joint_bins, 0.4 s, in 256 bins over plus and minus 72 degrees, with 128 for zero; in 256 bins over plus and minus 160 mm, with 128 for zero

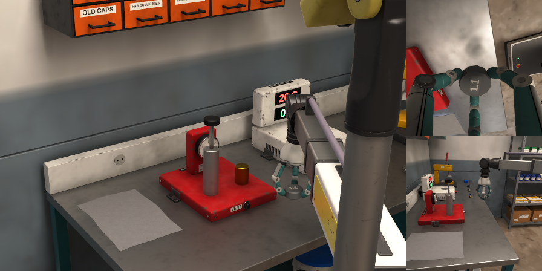R joints 33 105 176 0 -90 -168, 654 -392 136, 0 0 -100, -70 71 0, 49, tips 0 -30 146, 29 17 146, -29 17 146. Torso joints 762. Camera -492 717 978, 75 -52 -40, -57 -82 1

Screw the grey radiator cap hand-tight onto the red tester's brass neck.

121 150 149 129 128 131 61 128 128 128 128 128 128 128 128 128 128
